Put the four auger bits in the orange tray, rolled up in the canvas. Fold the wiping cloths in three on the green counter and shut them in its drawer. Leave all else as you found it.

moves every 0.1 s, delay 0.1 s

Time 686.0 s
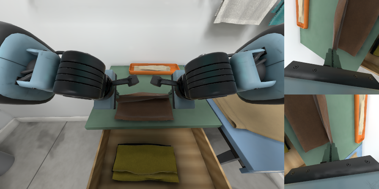C545 R530571319499580560499440580002e605512278 L472571316500581559500559419002e396515280 E500545

R501512484504500500500 L501513484504499500500
R501513486504500500500 L500513485503500500500
R501513488503500500500 L500513487503500500500
R501512490503501500500 L500512489503500500500
R501510491 L501511490
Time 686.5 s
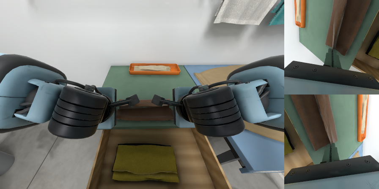C545 R531578310499575566500434575002e604515280 L473578308500576565501565424002e399517282 E500545

R501510492501500500500e496503503 L500510492501500500500
R501510493501500499500e496503504 L500510493502500501500
R501509495502500500500e496503503 L500510494
R501509496502500500500e497504503 L500509496501500500500
Re498503502 L500506498
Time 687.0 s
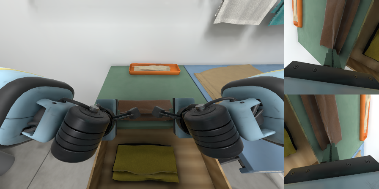C545 R531583307499573568500432573002e602517282 L473583304500574567501567426002e401520284 E500545

hold
hold
hold
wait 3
R500501498499500500500 L499500497
R500501496498500500500 L499501494
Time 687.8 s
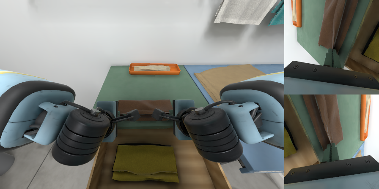C545 R531583307499574567499433574002e602517282 L473584304500574567501567426002e401520284 E500545

R500501496 L499502493499500501500
R500500498499501500507 L500502495499500501510
R500500499498501500500 L500501497499500500507
R500500499498500500512 L500500499499500500508
L500499500499500500500
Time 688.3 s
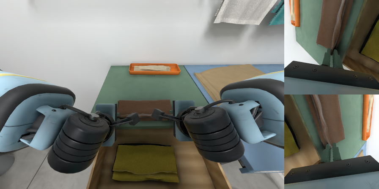C545 R531584305500576565500435576015e602517282 L473584301500575566500566425009e402521285 E500545

R500499499499500499500 L500498499498500500500
R500497497496500499500 L500497497496500500500
R500496495494500500500 L500496495494500500500
R501494493493500500500 L500494493493500500500
R500493492493500500500 L500493492493500500500
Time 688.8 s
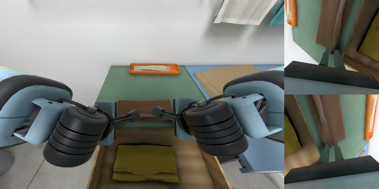C545 R531582303500581559500441581017e603515281 L473582299500581559500559419017e400519283 E500545

R500492493493500500500 L500492493493500500500
R500492495493500500500 L500491495493500500500e497491495
R500492499490500499500 L500491500491500501500e496491495
R500492504488500499500 L501492505488500500497
R499492510487500500500 L501492511487500500500
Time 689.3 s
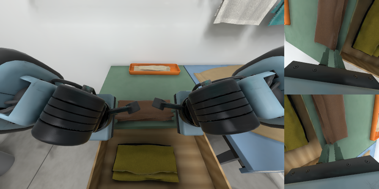C545 R531578302501588547500453588017e604513279 L473578298499588548500548412016e399516282 E500545

R498492514486500500497 L501492516487500500500
R497492519486500500500 L503490521487500500500
R497492520488500500500 L502491522487500500500
R498495513493500500500e494499503 L501495514492500500500
Re498497500
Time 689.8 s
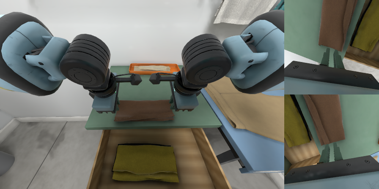C545 R530574310500597525500475597014e604514279 L474574307500597525501525403014e398517281 E500545

R500500500500500500500 L500500500
hold
R500501502 L501500502500500500500
R498503508497500500500 L504503508497500500500
R495505515493500500500 L507505515494500500500
